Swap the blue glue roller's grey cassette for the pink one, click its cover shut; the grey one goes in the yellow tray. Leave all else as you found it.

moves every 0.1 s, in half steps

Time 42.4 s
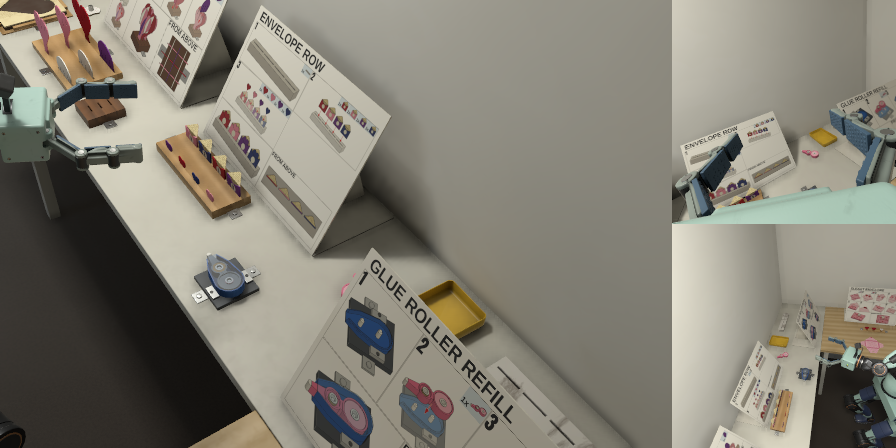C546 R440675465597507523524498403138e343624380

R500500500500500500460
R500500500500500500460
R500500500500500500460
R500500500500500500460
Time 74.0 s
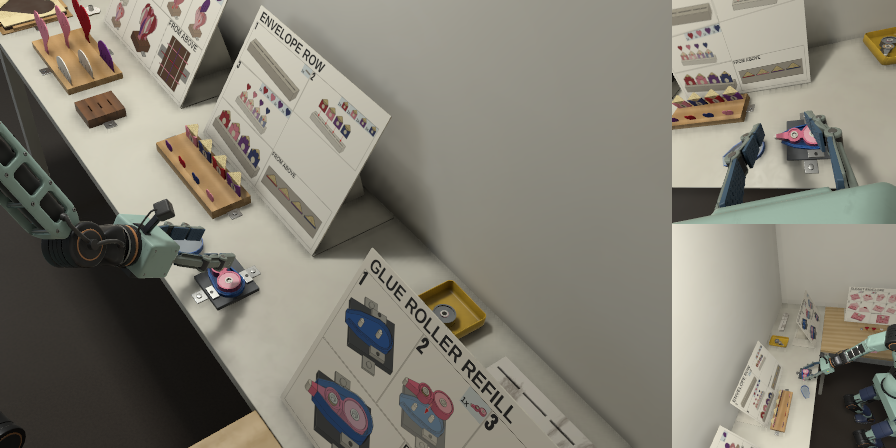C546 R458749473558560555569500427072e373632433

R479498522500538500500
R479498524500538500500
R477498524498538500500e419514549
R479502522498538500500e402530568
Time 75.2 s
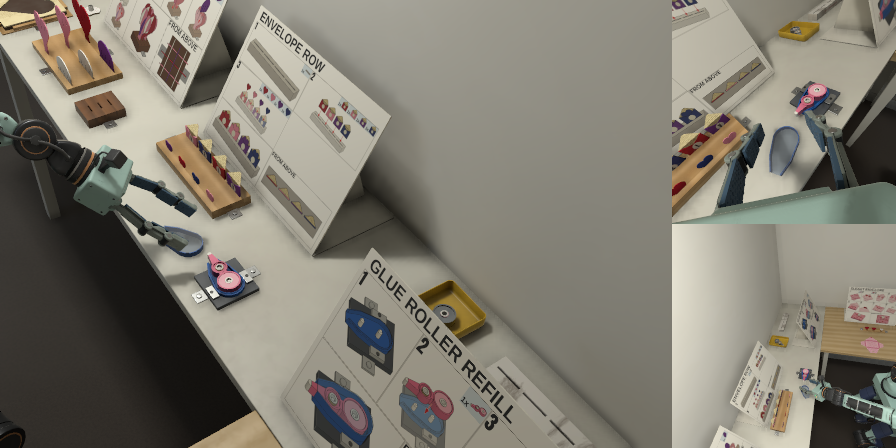C546 R443750488579561494492500400072e312671469

R476510520498536500500
R477512522498538500500
R479512522498538500500e503584528
R482510519500534500500e517568527
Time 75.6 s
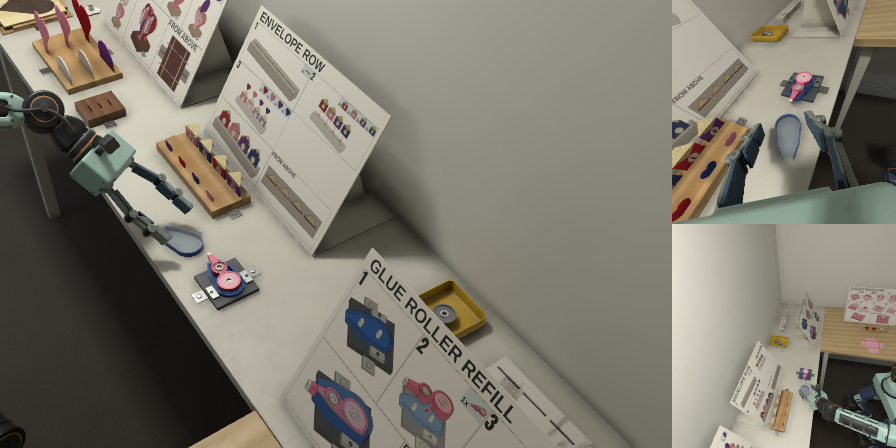C546 R438753493574561472465500406072e308692475

R482510517500530500500
R486506512500522502500
R491504506499514502500
R497500503500506500500
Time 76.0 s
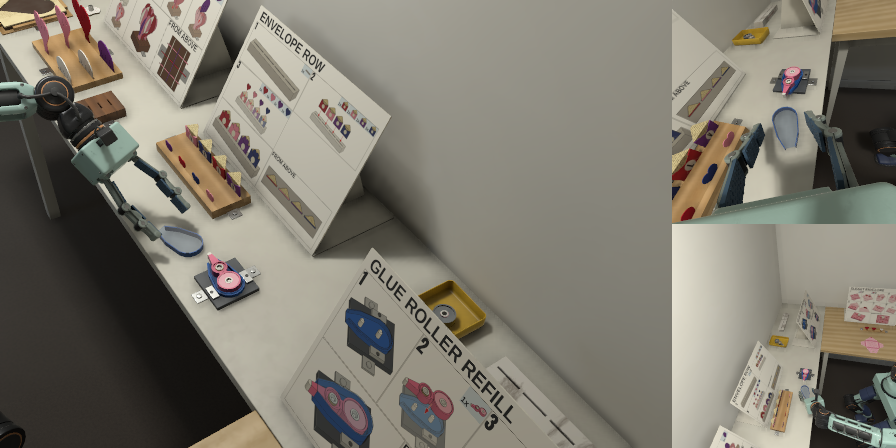C546 R436754495569561461451499413072e312699479

R500500502500502500500
hold
R500502500
hold
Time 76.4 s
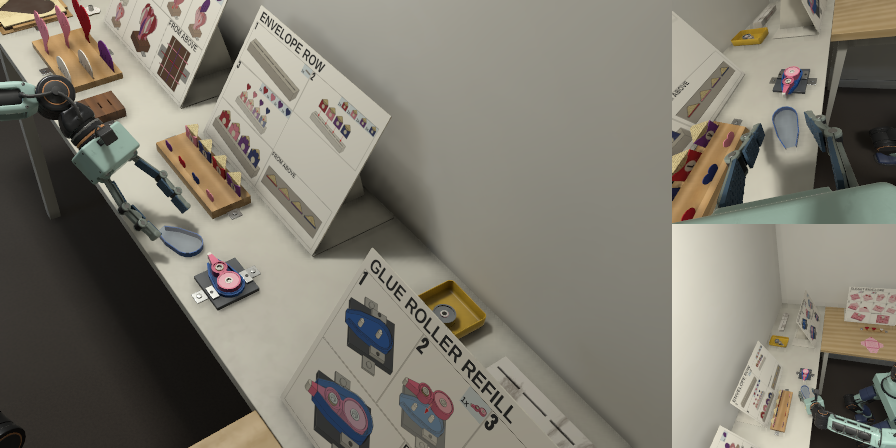C546 R436754495569561461451499413072e313699479

hold
hold
R511506493
R519514487
R519524487500502500500
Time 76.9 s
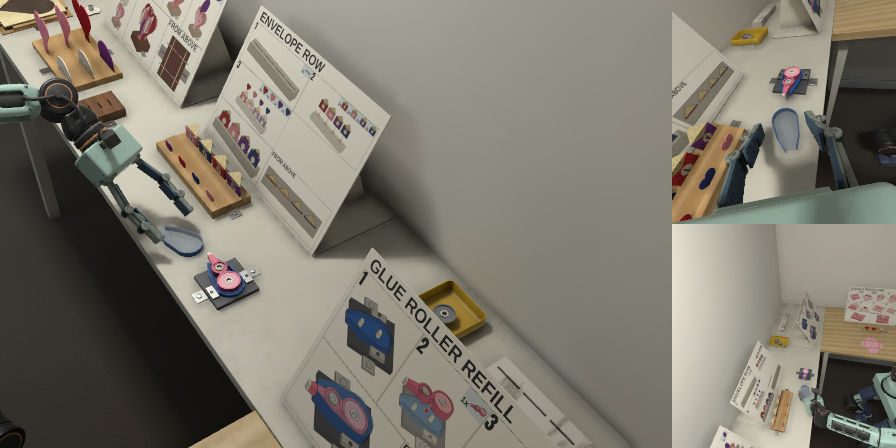C546 R438755494569561461451499413072e314699479

R514530490
R507526494e503518503
R501518498e500514502
R500508500e496508499
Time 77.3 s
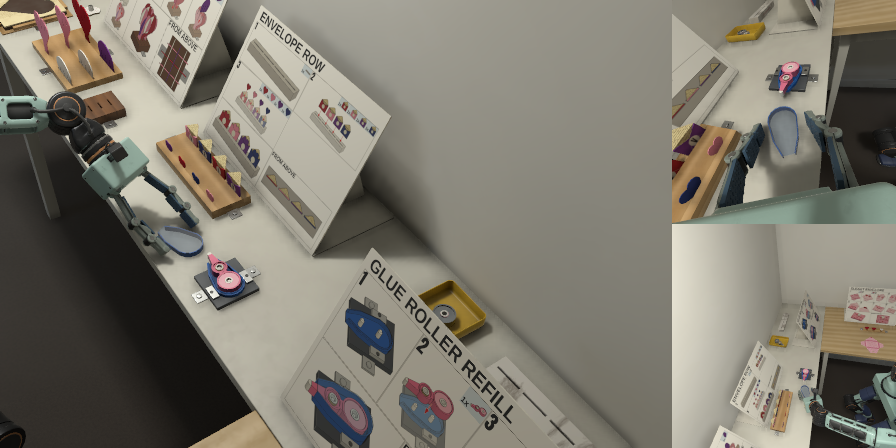C546 R440760492569561460450499413072e315703480

hold
R500502500
hold
hold
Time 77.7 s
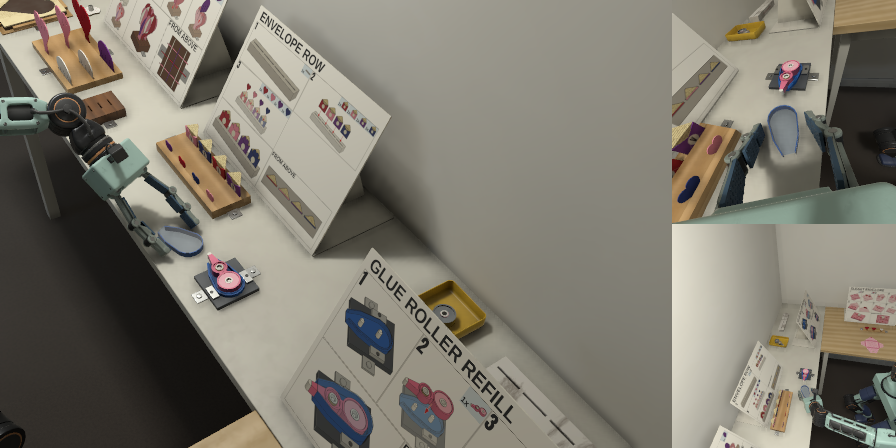C546 R440761492569561460450499413072e315703481

hold
R500500500500500500460
R500500500500500500460
R500500500500500500460
R500500500500500500460
